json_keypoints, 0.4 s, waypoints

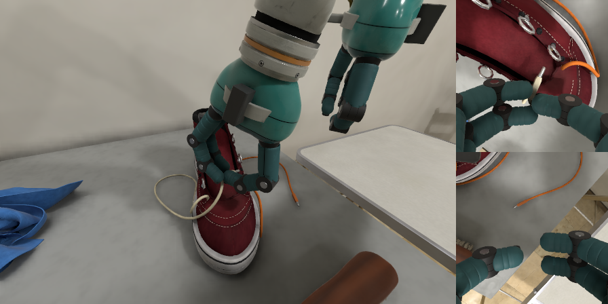R 421 -215 958, 18 -1 -98, 83 -54 16, 14, tips 0 -16 129, 12 15 130, -12 15 131. L 404 -55 898, 21 26 -94, -69 -65 -33, 0, tips 0 9 129, 12 -8 131, -12 -2 129. Base. Head -12 30. Camera 197 -19 1060, 85 -18 -50, -21 -98 0
{"right": {"points": [399.0, -214.5, 1075.8, 406.9, -206.4, 955.1, 434.9, -224.6, 960.5], "thumb": [0.0, -15.9, 129.2], "index": [11.5, 14.9, 130.5], "middle": [-11.5, 15.0, 130.8]}, "left": {"points": [379.3, -86.6, 1011.0, 397.5, -61.4, 894.7, 411.2, -48.4, 901.4], "thumb": [0.0, 8.7, 129.3], "index": [11.5, -7.8, 131.2], "middle": [-11.5, -2.1, 129.0]}, "base": [0.0, 0.0, 0.000], "head": [-0.209, 0.526]}

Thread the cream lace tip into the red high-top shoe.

{"right": {"points": [399.0, -214.4, 1075.8, 406.9, -206.4, 955.1, 434.9, -224.6, 960.5], "thumb": [0.0, -16.1, 129.3], "index": [11.5, 15.2, 131.0], "middle": [-11.5, 14.7, 131.0]}, "left": {"points": [379.5, -91.2, 998.4, 397.5, -65.9, 882.1, 411.1, -52.8, 888.7], "thumb": [0.0, 4.2, 126.5], "index": [11.5, -3.4, 128.5], "middle": [-11.5, -0.7, 128.1]}}
